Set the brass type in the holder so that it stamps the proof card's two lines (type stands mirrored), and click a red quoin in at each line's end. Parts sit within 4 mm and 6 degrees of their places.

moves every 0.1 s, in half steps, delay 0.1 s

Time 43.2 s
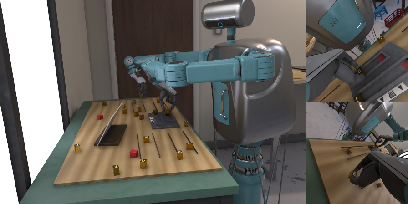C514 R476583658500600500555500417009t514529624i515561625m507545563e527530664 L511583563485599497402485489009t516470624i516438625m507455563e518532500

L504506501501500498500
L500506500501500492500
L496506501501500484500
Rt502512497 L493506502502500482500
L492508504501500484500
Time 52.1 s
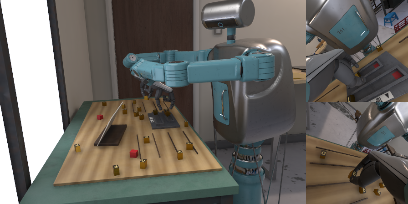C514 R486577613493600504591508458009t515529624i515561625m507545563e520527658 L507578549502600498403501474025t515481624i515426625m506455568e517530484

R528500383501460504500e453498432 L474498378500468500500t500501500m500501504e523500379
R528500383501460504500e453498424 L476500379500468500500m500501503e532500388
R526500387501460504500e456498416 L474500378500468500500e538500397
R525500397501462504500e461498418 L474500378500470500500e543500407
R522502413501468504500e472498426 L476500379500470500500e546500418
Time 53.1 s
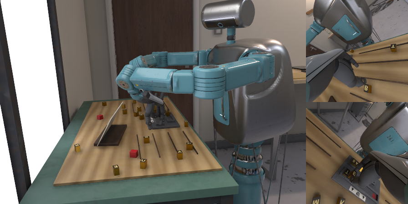C514 R496579570485599500598515510009t515529624i515561625m507545563e506527628 L495577487501600500432501427027t515482624i515424625m506456574e537530440

L476500379498468499500e528496473
L474502380499468502500e521498482
L476502381499470502500e511498491
L478510392497472501500e502500501
L480518407497476501500
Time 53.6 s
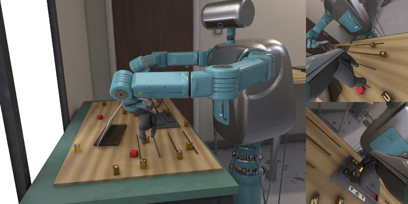C514 R496579569485599500598515511009t515529624i515561625m507545563e506527628 L488578452501600501458501409027t515482624i515424625m506456574e543529434

L486518434498484499500
L491514461498490499500
L495508482497494501500
L496504492
hold
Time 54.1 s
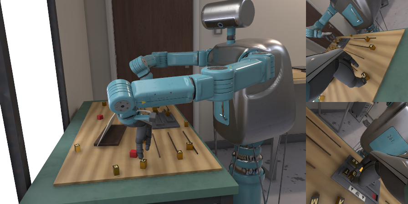C514 R496579570485599500598515511009t515529624i515561625m507545563e506527628 L486581439500600500469500405027t515482624i515424625m506456574e541530436

hold
hold
hold
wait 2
R501500498
hold
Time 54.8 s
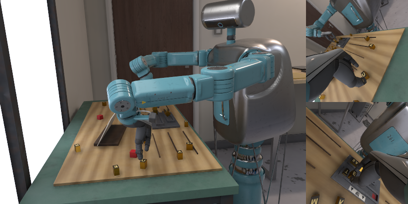C514 R496579570485599500598515511009t515529624i515561625m507545563e506527628 L485581439500600500469500405027t515482624i515424625m506456574e540530436

hold
hold
R500506500500502500500
R501512498
R501516498501502498500
R501514498
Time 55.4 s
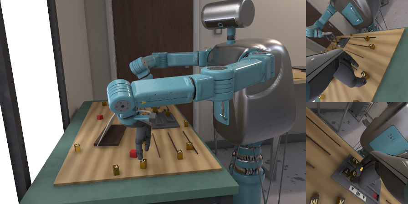C514 R496581569485599500598515510009t515529624i515561625m507545563e506528627 L485581439500600500469500405027t515482624i515424625m506456574e540530436

R504510501
R506508502
R506508502
R504506501
R500506500500500494500
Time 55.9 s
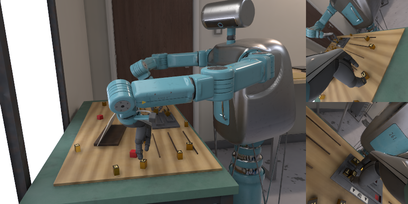C514 R498584569486599500599514509009t515529624i515561625m507545563e506530628 L485581439500600500469500405027t515482624i515424625m506456574e540530436

R496506501501500485500
R493506502502500482500
R492506504502500482500
R495506503502500486500
R497506503
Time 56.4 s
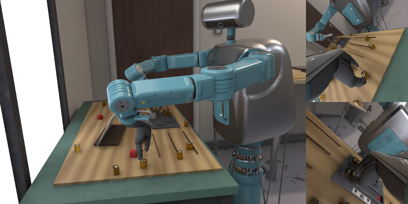C514 R497585570499600501600501509009t515529624i515561625m507545563e505532625 L485581439500600500469500405027t515482624i515424625m506456574e540530436

R497504501501500498500
hold
Rt502511498
hold
Rt501508498i501491497
